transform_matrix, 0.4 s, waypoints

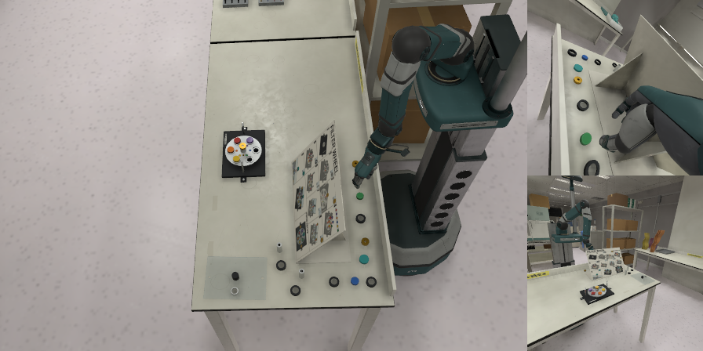R 346 262 1019, 0 0 -100, 76 65 0, 24, tips 15 20 124, 15 74 125, 7 43 74. Base. Camera 649 1154 2565, 3 -52 -85, -100 4 -6
matrix: -0.647 0.763 0.002 0.346 0.763 0.647 -0.001 0.262 -0.002 0.001 -1.000 1.019; gripper: 0.024; thumb: 0.015 0.020 0.124; index: 0.015 0.074 0.125; middle: 0.007 0.043 0.074
base: 0.000 0.000 0.000

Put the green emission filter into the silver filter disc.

matrix: -0.646 0.764 0.005 0.345 0.764 0.646 0.000 0.260 -0.003 0.004 -1.000 0.915; gripper: 0.023; thumb: 0.015 0.019 0.124; middle: 0.007 0.044 0.073
